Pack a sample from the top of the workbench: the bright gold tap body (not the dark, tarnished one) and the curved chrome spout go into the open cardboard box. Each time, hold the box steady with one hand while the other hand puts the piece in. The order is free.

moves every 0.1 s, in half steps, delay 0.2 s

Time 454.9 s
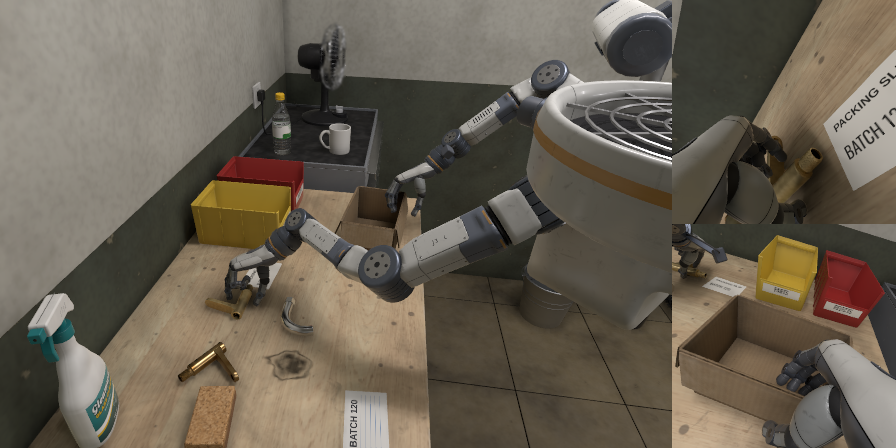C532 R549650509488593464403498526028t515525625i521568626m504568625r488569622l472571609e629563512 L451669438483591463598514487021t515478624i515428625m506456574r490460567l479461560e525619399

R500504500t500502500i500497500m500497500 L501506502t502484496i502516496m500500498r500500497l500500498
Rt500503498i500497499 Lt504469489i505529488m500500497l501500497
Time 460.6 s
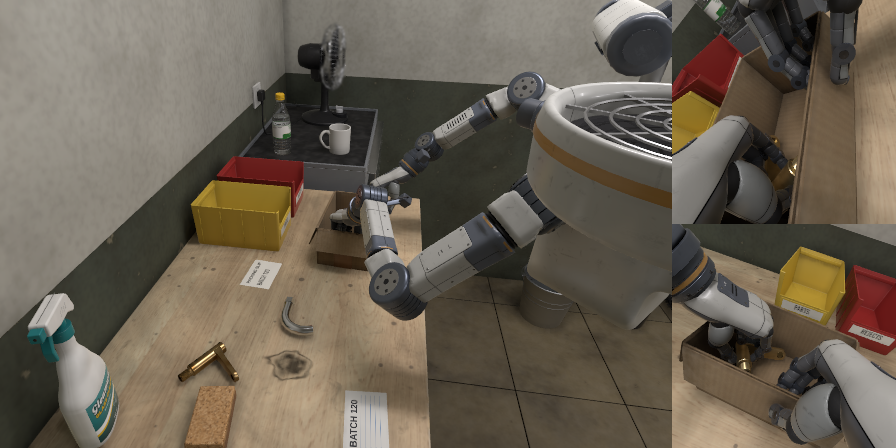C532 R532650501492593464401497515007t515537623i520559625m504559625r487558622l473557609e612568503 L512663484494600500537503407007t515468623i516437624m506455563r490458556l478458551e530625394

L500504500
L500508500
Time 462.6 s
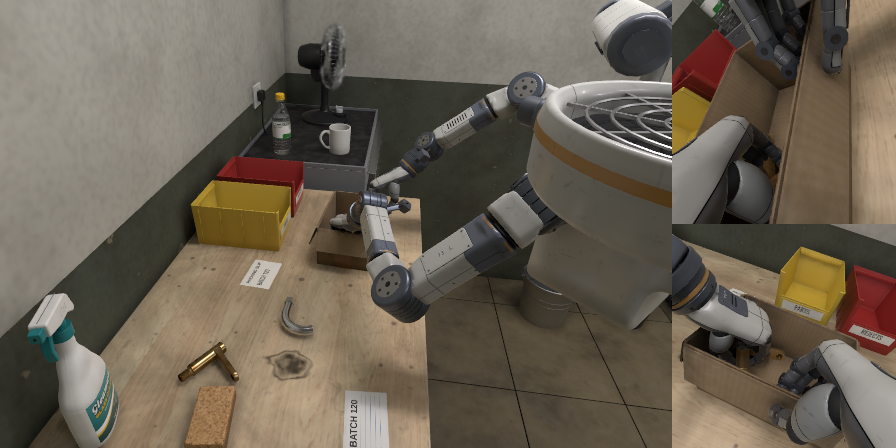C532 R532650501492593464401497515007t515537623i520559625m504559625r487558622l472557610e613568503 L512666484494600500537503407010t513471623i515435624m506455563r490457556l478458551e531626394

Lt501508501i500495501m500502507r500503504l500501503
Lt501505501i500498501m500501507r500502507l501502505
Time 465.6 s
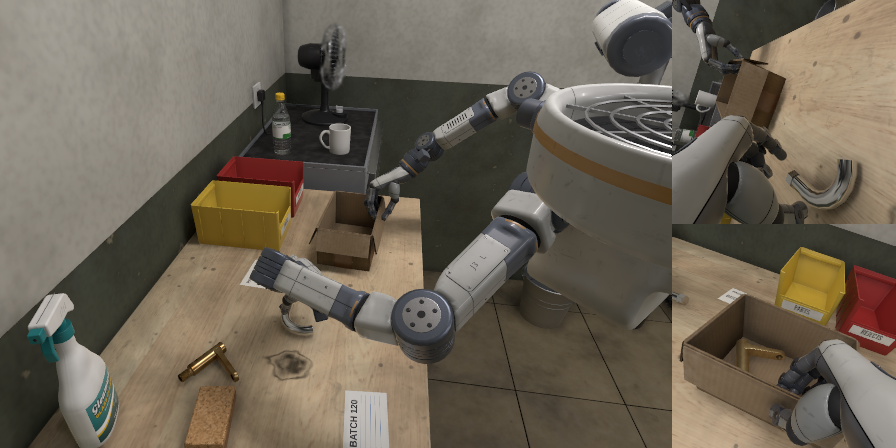C532 R532650501492593464401497515007t515537623i520559625m504559625r487558622l472557610e613568503 L481659419473592529437506422032t515486624i515420625m506457574r490460566l479461559e532609358

hold
hold
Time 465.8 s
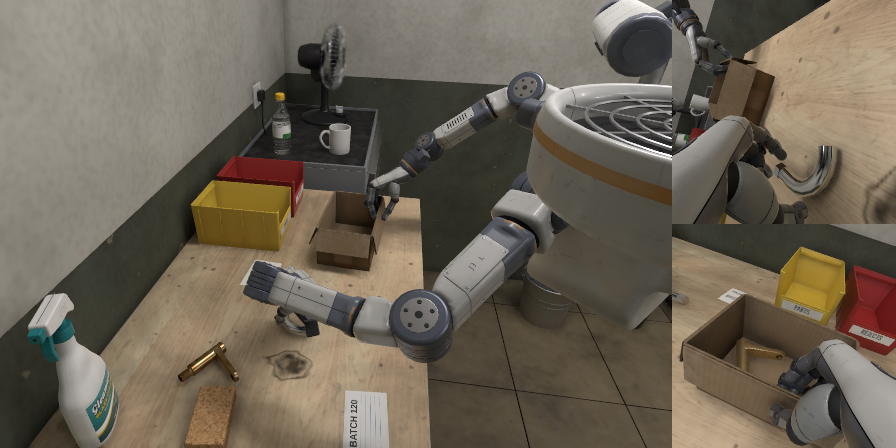C532 R532650501492593464401497515007t515537623i520559625m504559625r487558622l472557610e613568503 L480662418473592529436505423032t515486624i515420625m506457574r490460566l479461559e532610358

hold
hold
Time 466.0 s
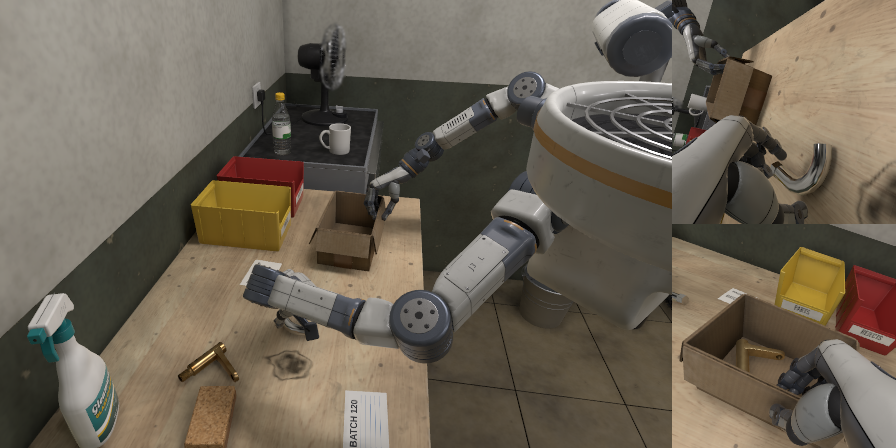C532 R532650501492593464401497515007t515537623i520559625m504559625r487558622l472557610e613568503 L480662418473592528436505423032t515486624i515420625m506457574r490460566l479461559e532610358

L499502498500498500500
L499506494500496500500
L498506492500494500500
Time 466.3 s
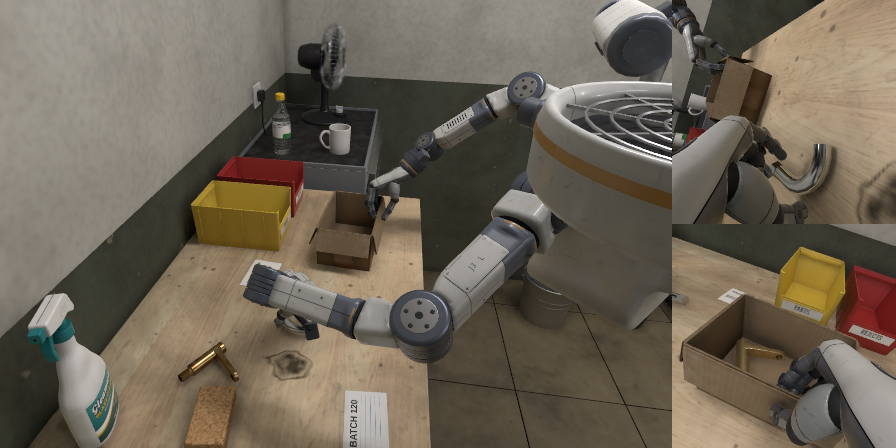C532 R532650501492593464401497515007t515537623i520559625m504559625r487558622l472557610e613568503 L480662417473592528437505423032t515486624i515420625m506457574r490460566l479461559e532610358

L497506495
L499508498501498502500
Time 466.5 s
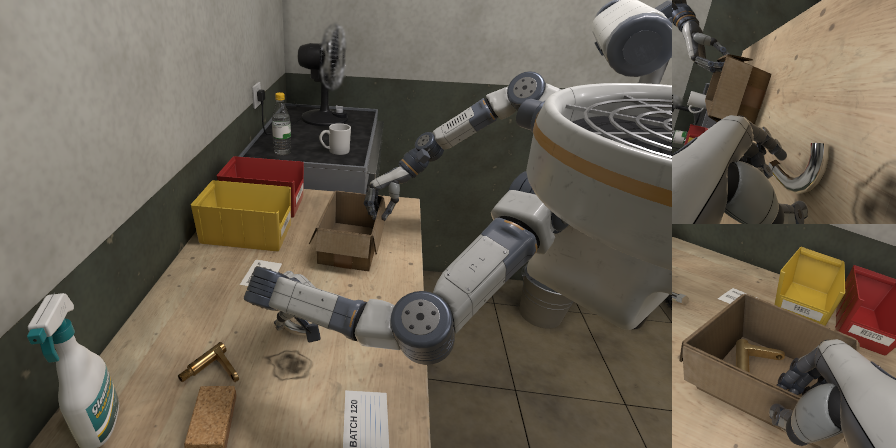C532 R532650501492593464401497515007t515537623i520559625m504559625r487558622l472557610e613568503 L479663416472592527438505421032t515486624i515420625m506457574r490460566l479461559e533610358

L500510500
L502512499
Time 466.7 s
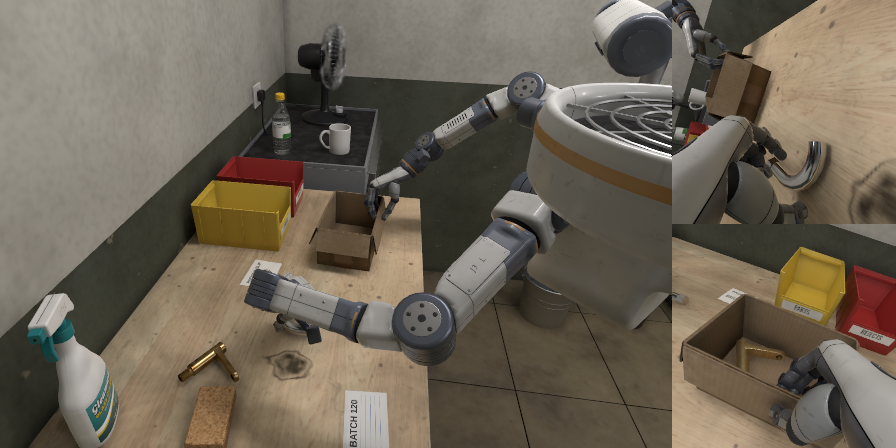C532 R532650501492593464401497515007t515537623i520559625m504559625r487558622l472557610e613568503 L479664416472592528439505421032t515486624i515420625m506457574r490460566l479461559e533611357

L500512500
L500512500
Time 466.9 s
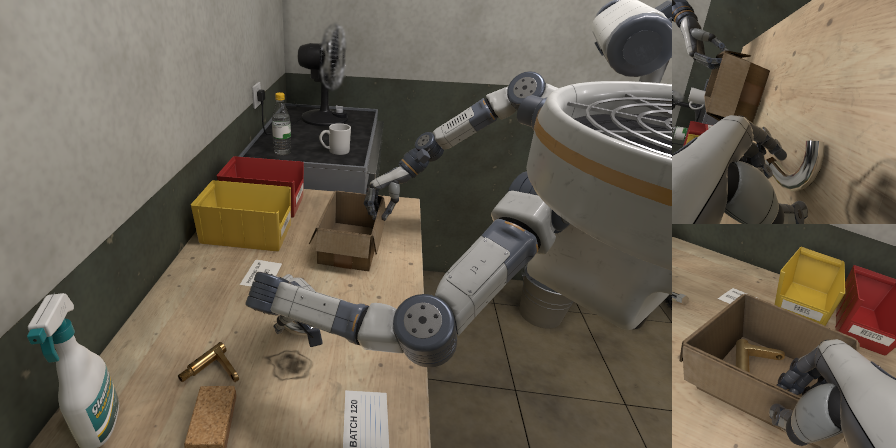C532 R532650501492593464401497515007t515537623i520559625m504559625r487558622l472557610e613568503 L479665416471592528439505421032t515486624i515420625m506457574r490460566l479461559e533611358

L500510500
L500510500
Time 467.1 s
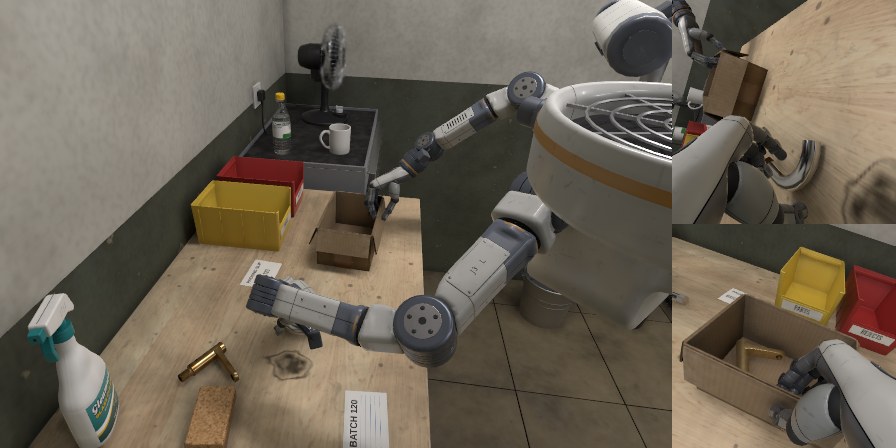C532 R532650501492593464401497515007t515537623i520559625m504559625r487558622l472557610e613568503 L479666416472592528439505421032t515486624i515420625m506457574r490460566l479461559e533612358

L500510500
L500512500
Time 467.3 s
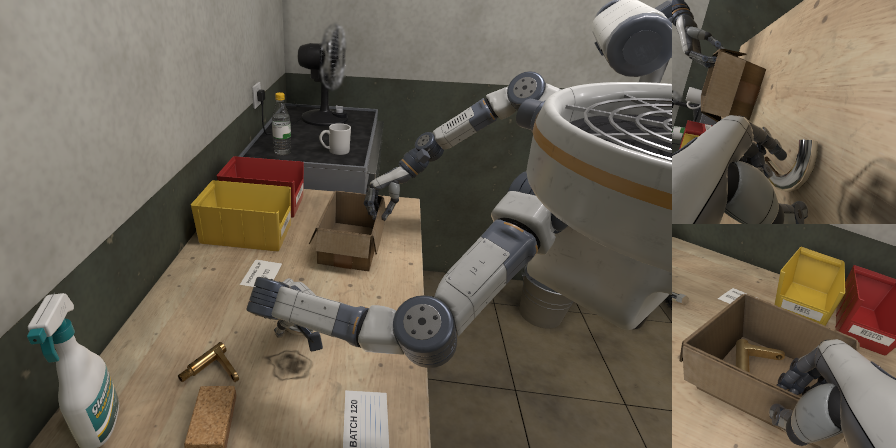C532 R532650501492593464401497515007t515537623i520559625m504559625r487558622l472557610e613568503 L479667416472592528439505421032t515486624i515420625m506457574r490460566l479461559e534613358

L498512501
L498512501
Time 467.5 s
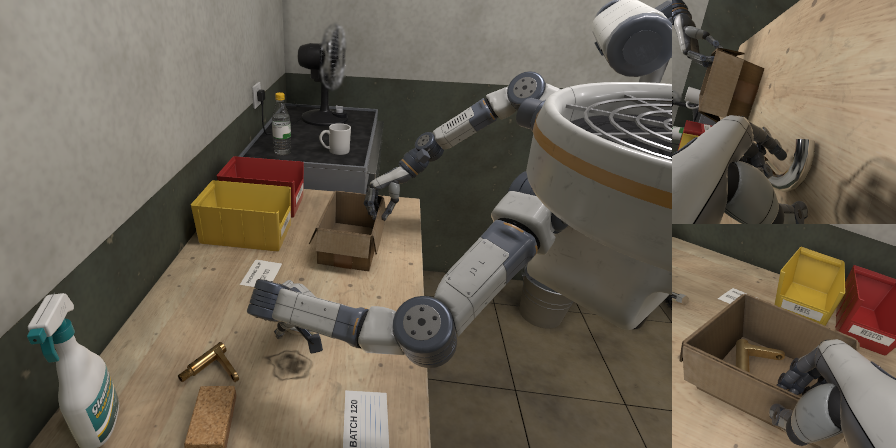C532 R532650501492593464401497515007t515537623i520559625m504559625r487558622l472557610e613568503 L480669416472592528439505421032t515486624i515420625m506457574r490460566l479461559e534613359

L500510500
L500500500
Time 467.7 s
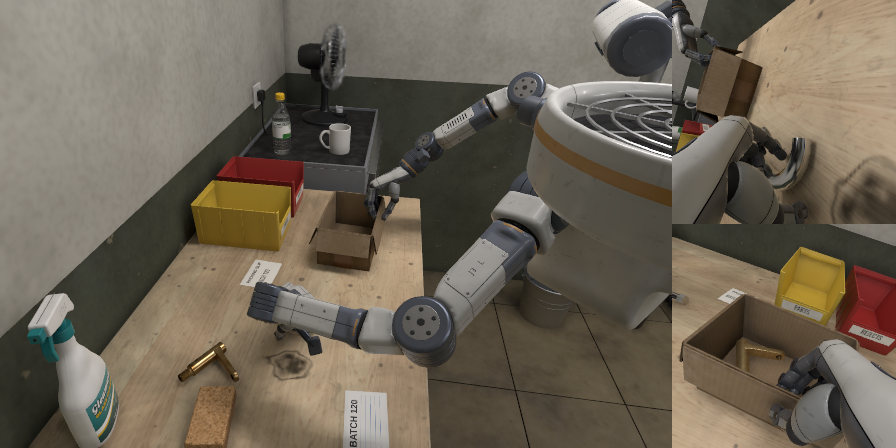C532 R532650501492593464401497515007t515537623i520559625m504559625r487558622l472557610e613568503 L479670416471592528439505421032t515486624i515420625m506457574r490460566l479461559e533614359

hold
L500500500
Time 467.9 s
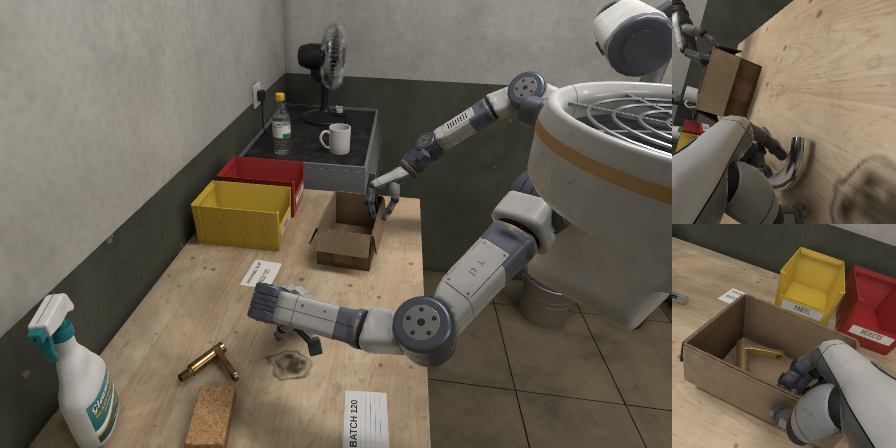C532 R532650501492593464401497515007t515537623i520559625m504559625r487558622l472557610e613568503 L479670416471592527439504421032t515486624i515420625m506457574r490460566l479461559e534614359

hold
hold
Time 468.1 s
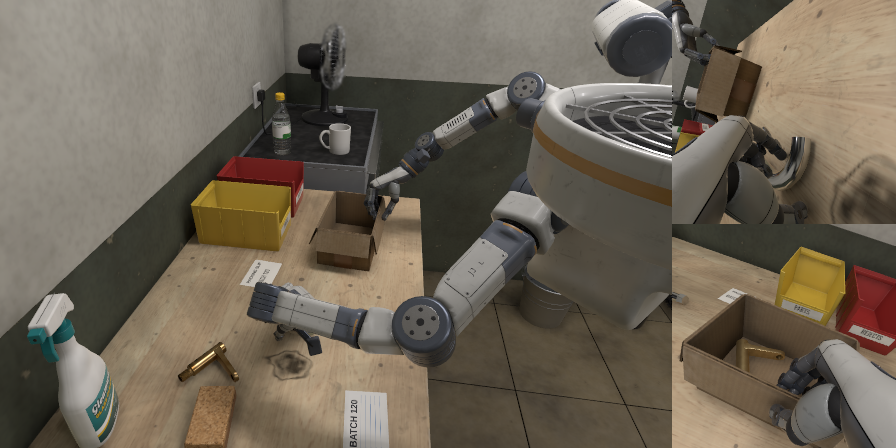C532 R532650501492593464401497515007t515537623i520559625m504559625r487558622l472557610e613568503 L479670416471592527439505421032t515486624i515420625m506457574r490460566l479461559e534614359

L500500500
Lt500493500i500506500
L503500496t500487500i500512500
L505502493i500512500
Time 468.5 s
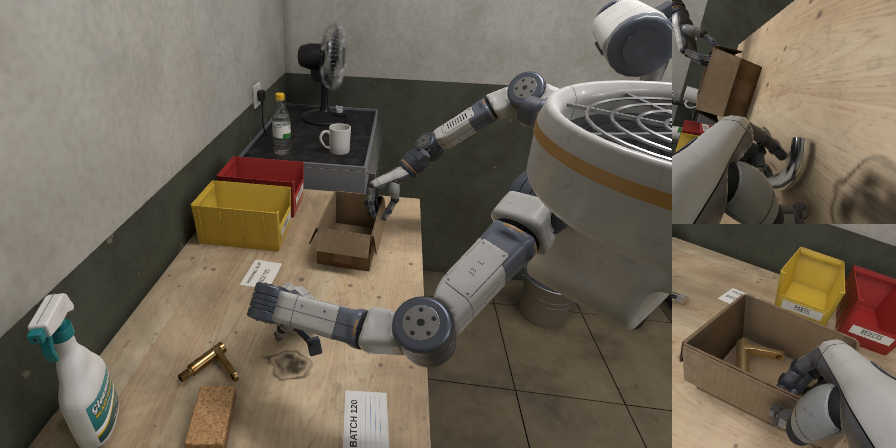C532 R532650501492593464401497515007t515537623i520559625m504559625r487558622l472557610e613568503 L479670416471592528439505421031t515485624i515421626m506457574r490460566l479461559e534614359

L503504494t500497499i500504499
L501506497t502484496i502517495m500500498r500500498l500500499
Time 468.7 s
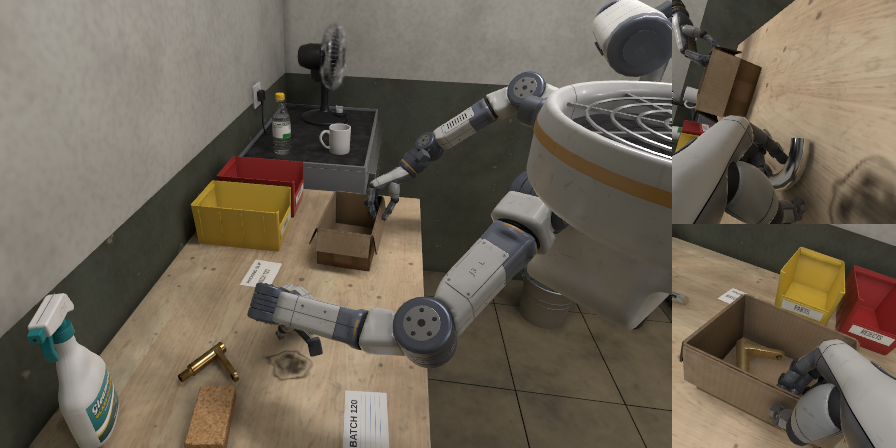C532 R532650501492593464401497515007t515537623i520559625m504559625r487558622l472557610e613568503 L480670415471592527439505421017t515476624i515430626m507457574r490460566l479461559e534614359

Ri500489496 Lt504469489i505531488m500500497r500500497l500500497
Lt506460482i507539481m500500497
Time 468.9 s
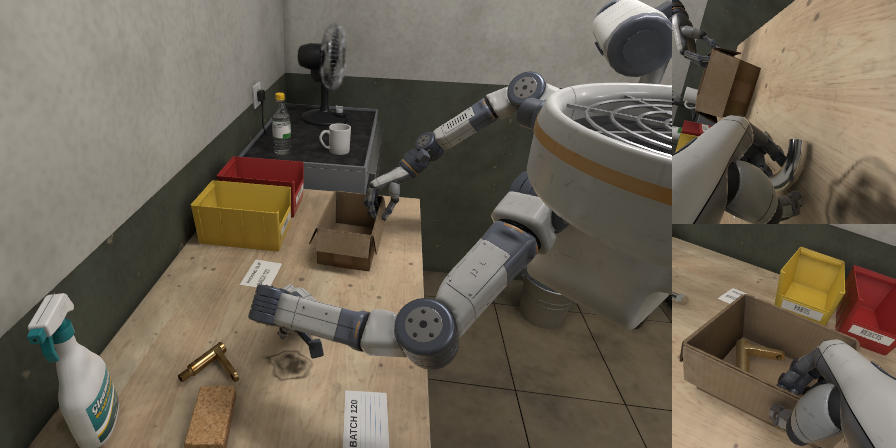C532 R532650501492593464401497515007t515537623i520559625m504559625r487558622l472557610e613568503 L480670415471592528439505421013t514474623i516434624m507457574r490460566l479461559e534614358

Li507533482m500500497r500500497
Lt506462482i507534482m500500497r500500497l501499498
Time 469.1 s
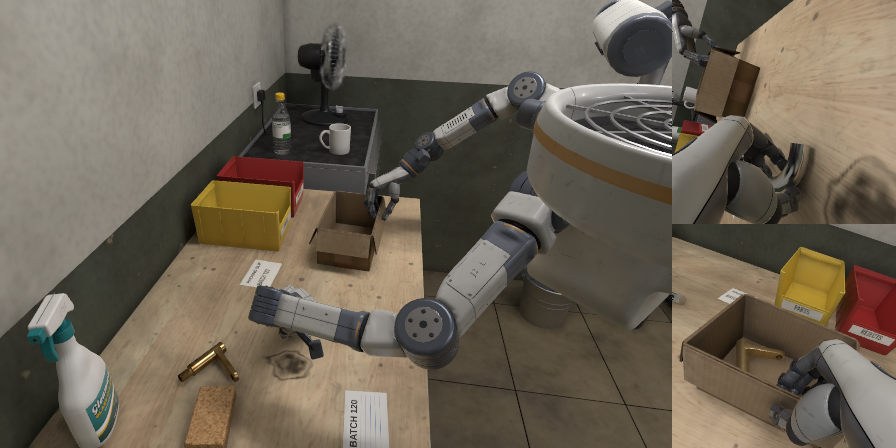C532 R532650501492593464401497515007t515537623i521559625m504559625r487558622l472557610e613568503 L480670415471592527439505421007t514470623i516439623m507457572r490460563l478461557e534614358

Li507534481m500500497l501499498
Lt506462481m500500497r500500497l501499498
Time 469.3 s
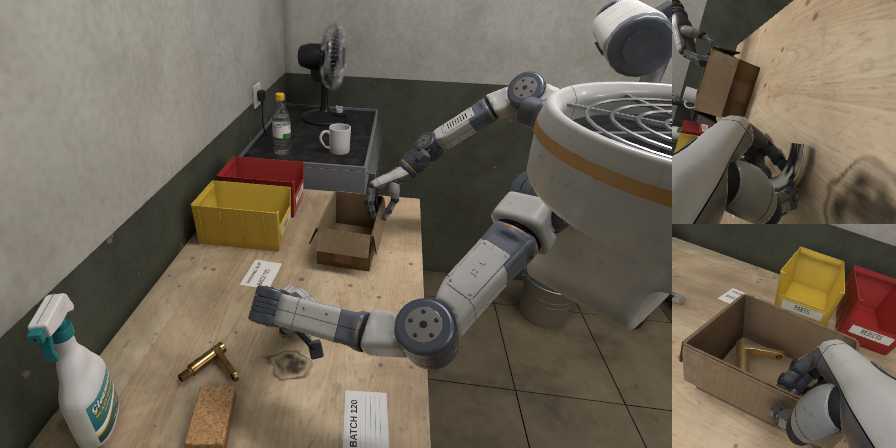C532 R532650501492593464401497515007t515537623i521559625m504559625r487558622l472557610e613568503 L480670415471592527439505421006t514469623i516439624m507457570r490460562l479460556e534614358

Lm500500497l500500498
Lm500500497r500499497l500500498
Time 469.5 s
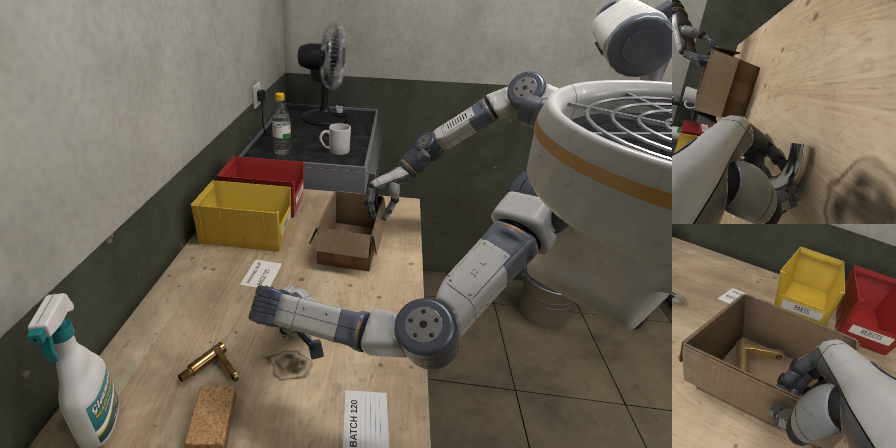C532 R532650501492593464401497515007t515537623i521559625m504559625r487558622l472557610e613568503 L480670415471592528439505421006t514469623i516439624m507457568r490460561l479460555e534614358

hold
L500500500m500500497r500499498l500499498
L500484500
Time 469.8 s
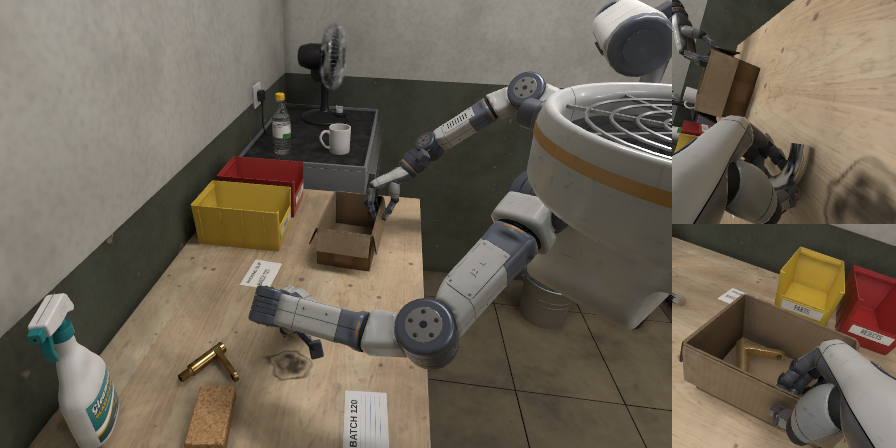C532 R532650501492593464401497515007t515537623i521559625m504559625r487558622l472557610e613568503 L480670415471592528439505421006t514469623i516439624m507457566r490459558l479460553e534614358

L498464501t506466484i506533483m500499498r500499498
L498438501t506468486i506530485l500499499
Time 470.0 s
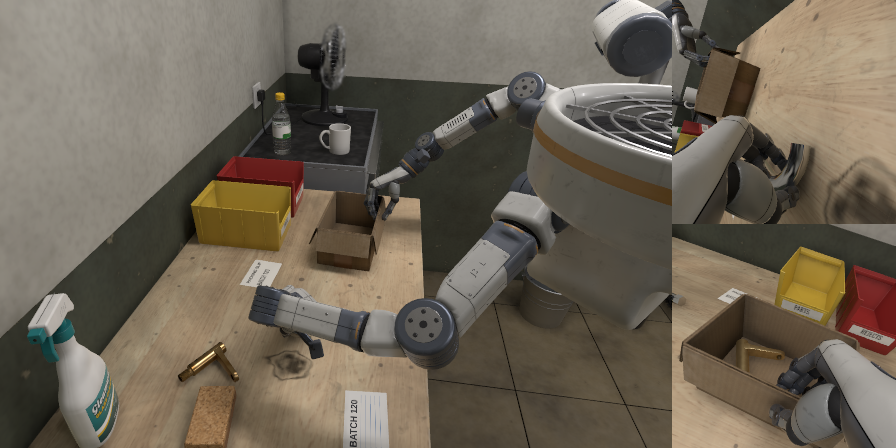C532 R532650501492593464401497515007t515537623i521559625m504559625r487558622l472557610e613568503 L480669415472592527439505421006t514469623i516439624m507457564r490459557l478459552e534613358

L501418502m500498499r500499499
L501412502t506464483i506534482r499498499
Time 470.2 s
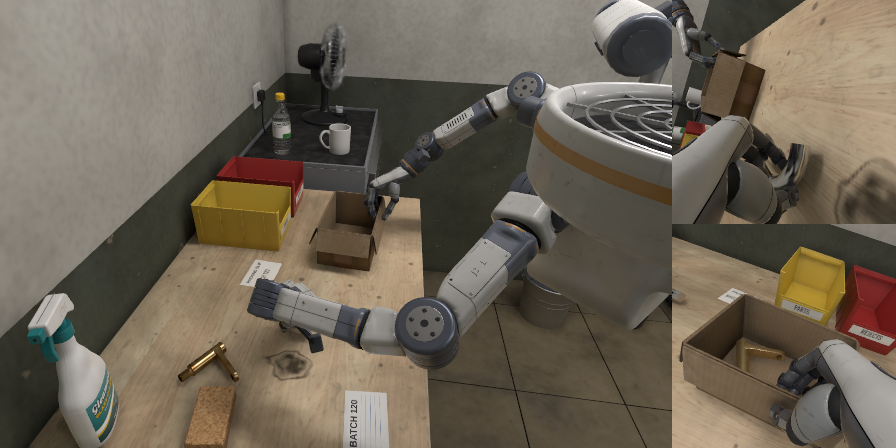C532 R532650501492593464401497515007t515537623i521559625m504559625r487558622l472557610e613568503 L480663415471592527439505421006t514469623i516439624m507456563r490458556l478458551e534611356

L502412504499500498500t506463481i507535480
L505414513
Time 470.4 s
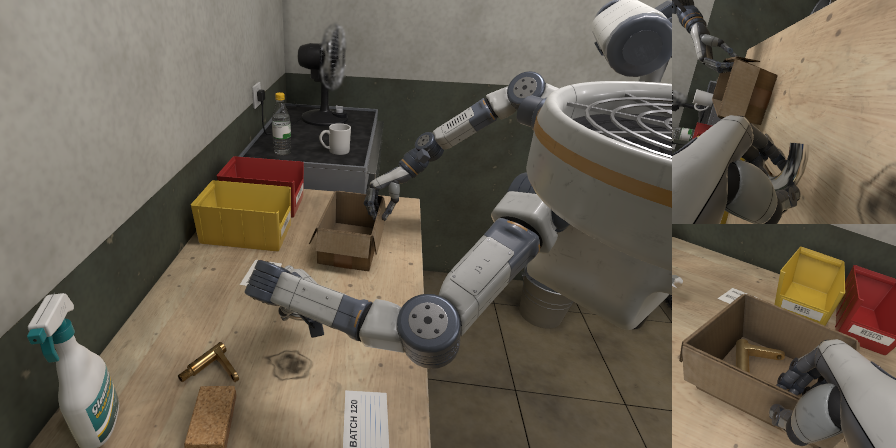C532 R532650501492593464401497515007t515537623i521559625m504559625r487558622l472557610e613568503 L480653415471592527439505421007t514469623i516439624m507455562r490458556l478458551e534607354

L511418528498502496500e482464501
L519432551495502496500e476456506
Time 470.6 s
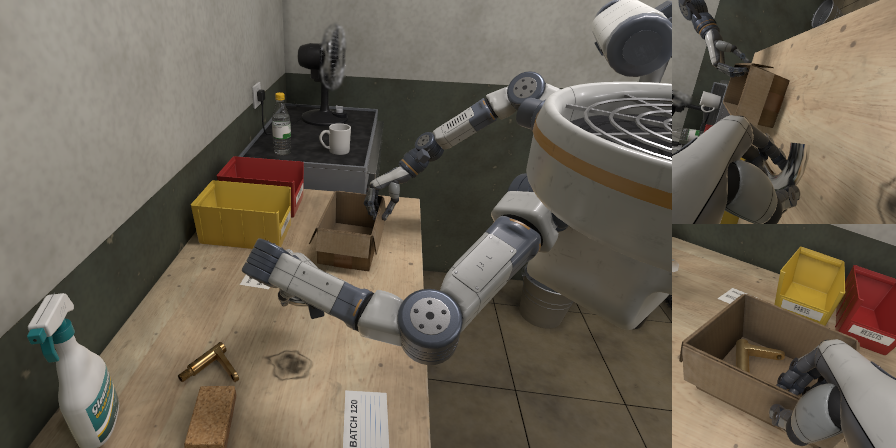C532 R532650501492593464401497515007t515537623i521559625m504559625r487558622l472557610e613568503 L480644416472592527439505421007t514469623i516439624m507454562r489457555l478458551e532604354

L524446569495502496500e472448511
Rl501500499 L525468566495502496500
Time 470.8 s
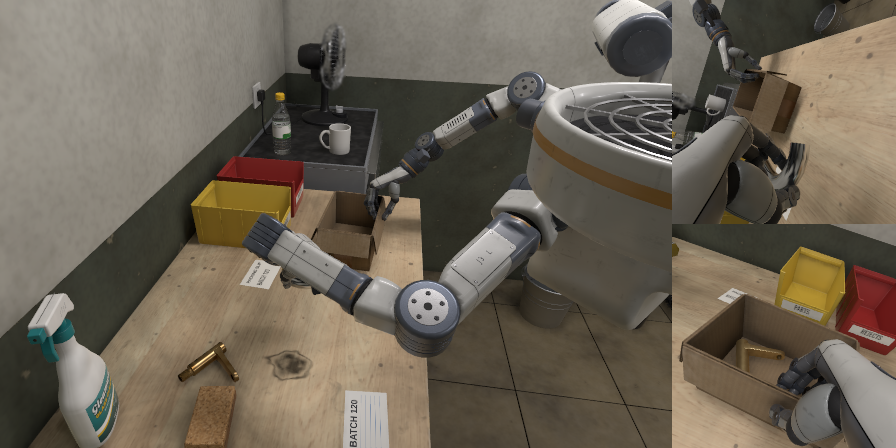C532 R532650501492593464401497515007t515537623i521559625m504559625r487558622l472557610e613568503 L482636421474593526438504421007t514468623i516439624m507454562r489457555l478458551e530599355

L523486558495502496500
L520496553498502496500e475414516
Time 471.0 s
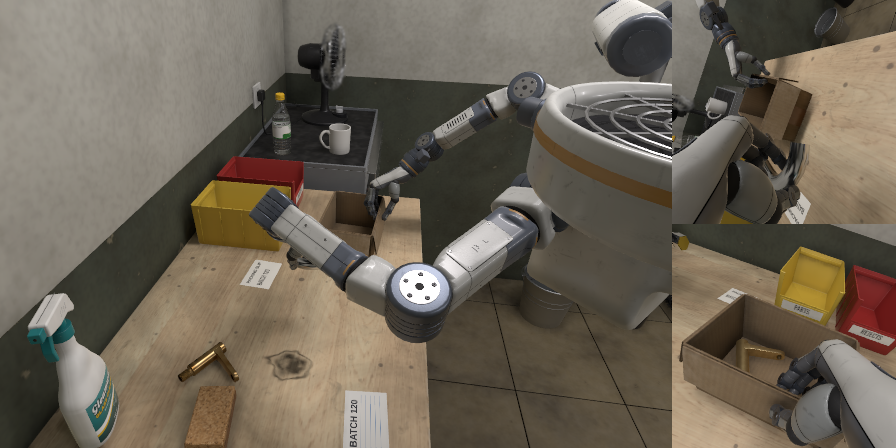C532 R532650501492593464401497515007t515537623i521559625m504559625r487558622l473557609e613568503 L485632429475594524438503422007t514468623i516438624m507454562r489457555l478458551e526593356

L520498553498500496500e474374532
Rt499514495l500501500 L522500561497500495500e474372557
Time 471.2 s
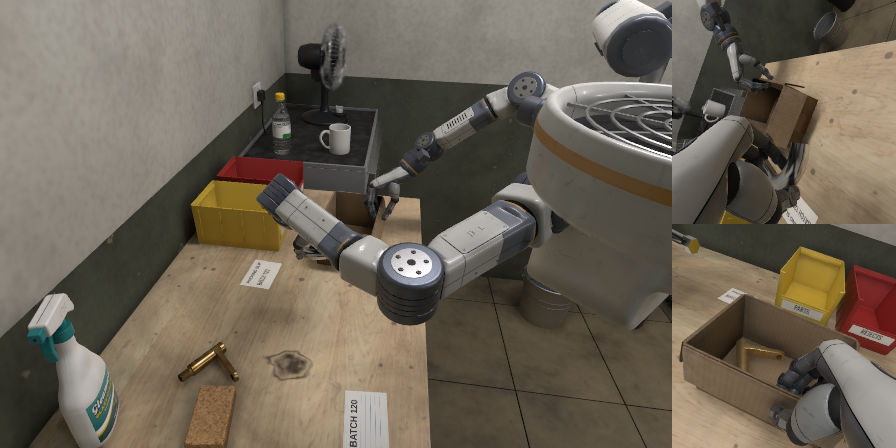C532 R532650501492593464401497515007t515537623i521559625m504559625r487558622l473557609e613568503 L488631435477595523437503422007t514468623i516438624m507454562r489457555l478458551e524584358

L522502570495500496500
L527502583494502494500e477456574
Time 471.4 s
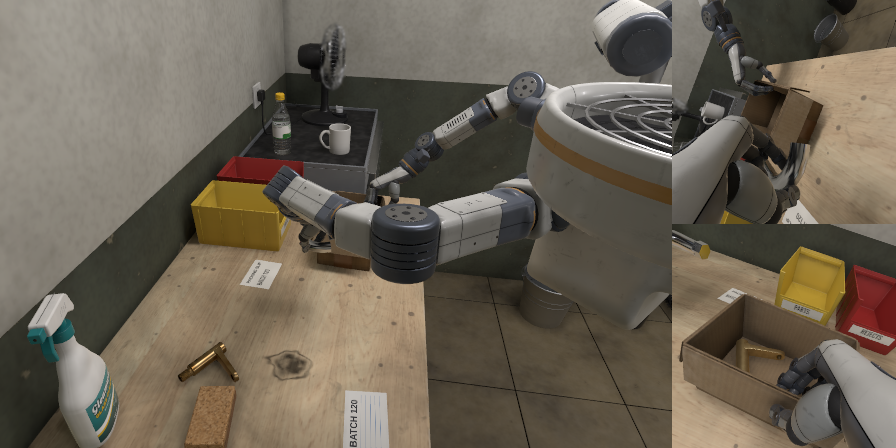C532 R532650501492593464401497515007t515537623i521559625m504559625r487558622l473557609e613568503 L490631441479596521437503422007t514468623i516438624m507454562r489457555l478458551e521569364

L533500594494502494500e477472583
L536500599494502494500e481476590
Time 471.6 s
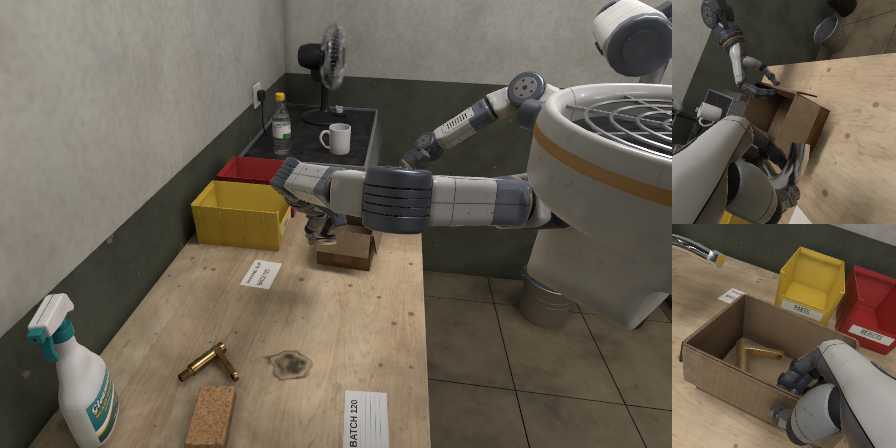C532 R532650501492593464401497515007t515537623i521559625m504559625r487558622l473558609e613568503 L494631450481597518437502423007t514468623i516438624m507454562r489457555l478458551e519564372

L535498602496504493500e484488593
L535500602495504491500e490494599
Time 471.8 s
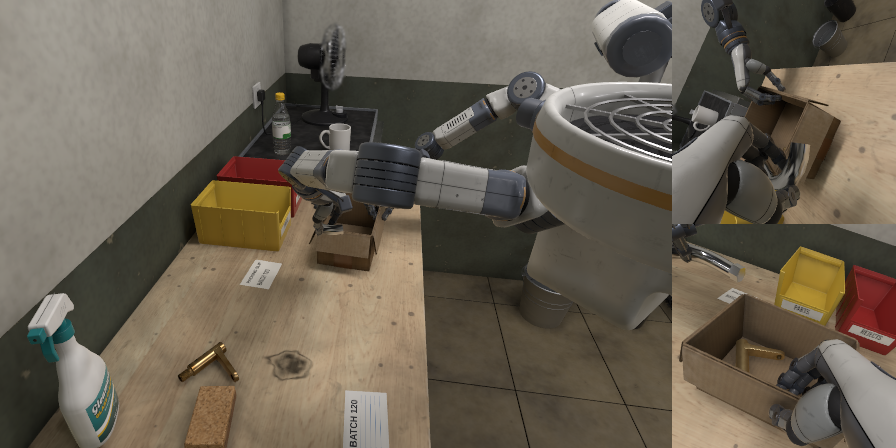C532 R532650501492593464401497515007t515537623i521559625m504559625r487558622l473558609e613568503 L498631460483597515436501423007t514468623i516438624m507454562r489457555l478458551e517561382

L535500602493502492500e496502598
L536498599494502494500e500514591
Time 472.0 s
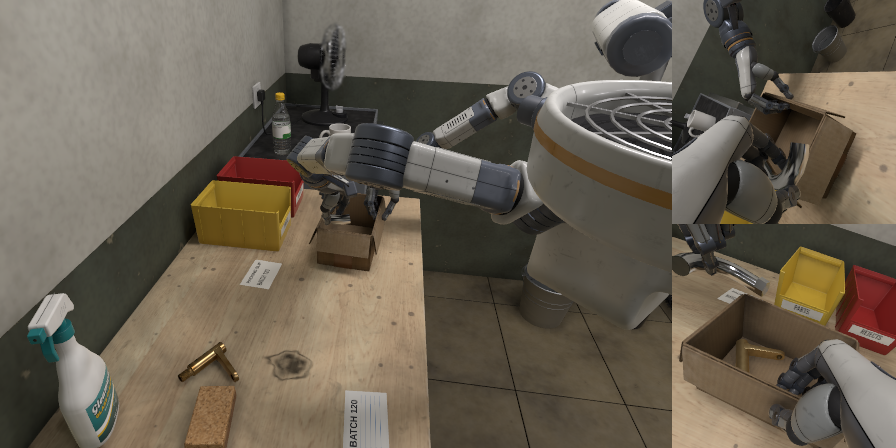C532 R532650501492593464401497515007t515537623i521559625m504559625r487558622l473558609e613568503 L502631471487598513435502424007t514468623i516438624m507454562r489457555l478458551e515560393

L533500594495502496500e508514589
L526500577497502495500e515502583
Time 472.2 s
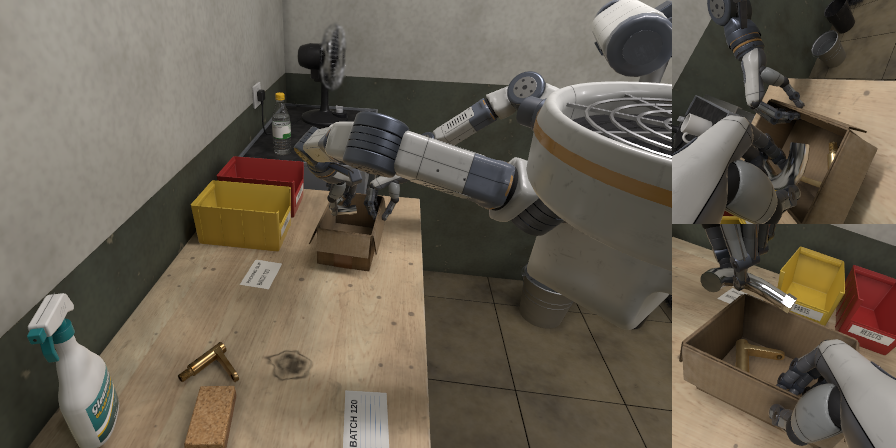C532 R532650501492593464401497515007t515537623i521559625m504559625r487558622l473558609e613568503 L506631482490599510434501424007t514468623i516438624m507454562r489457555l478458551e516561403

L520498553498502496500e518492563
L511498528e514492534
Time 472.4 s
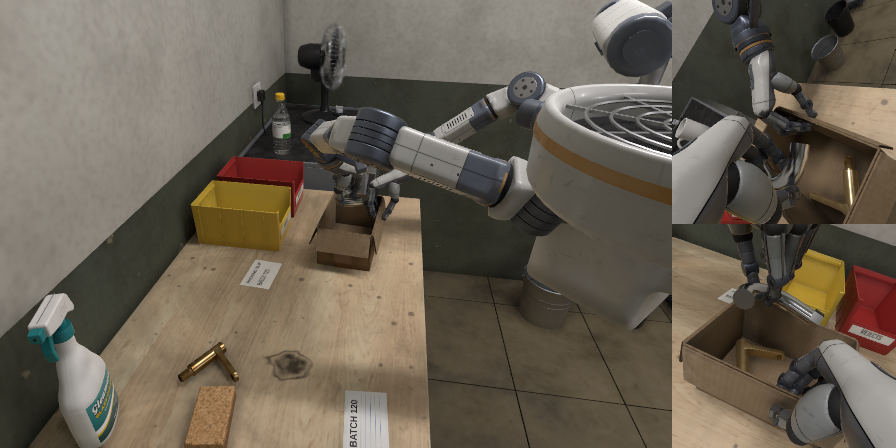C532 R532650501492593464401497515007t515537623i521559625m504559625r487558622l473558609e613568503 L509631491492599508434501425007t514468623i516438624m507454562r489457555l478458551e517561413

hold
hold
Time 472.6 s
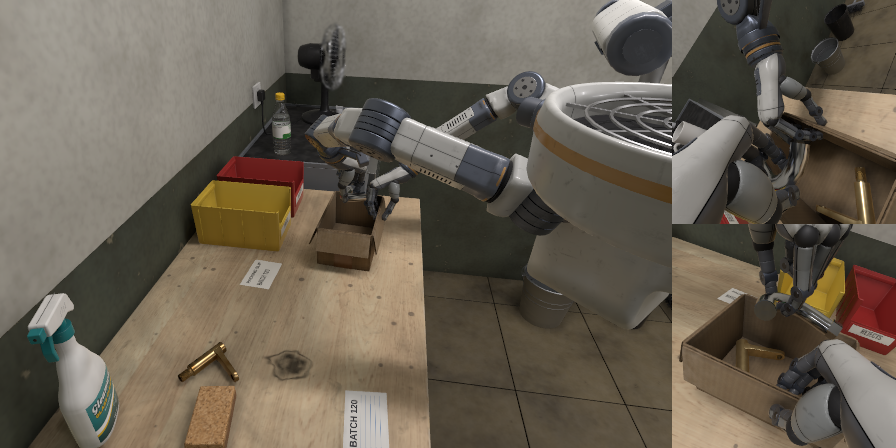C532 R532650501492593464401497515007t515537623i521559625m504559625r487558622l473558609e613568503 L511631494493599508433501425007t514468623i516438624m507454562r489457555l478458551e519561417

hold
hold
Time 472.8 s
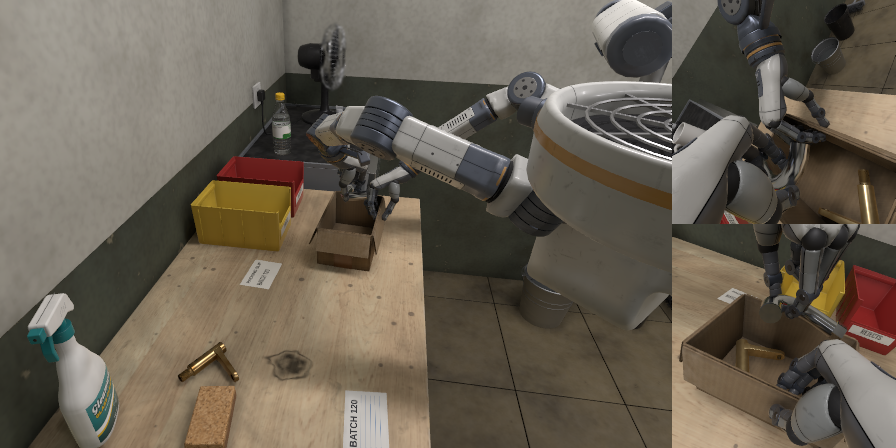C532 R532650501492593464401497515007t515537623i521559625m504559625r487558622l473558609e613568503 L511631494493599508433501425007t514468623i516438624m507454562r489457555l478458551e519561418

hold
L500500500
R500498500 L500504500
Re505504502 L500510500e500510500
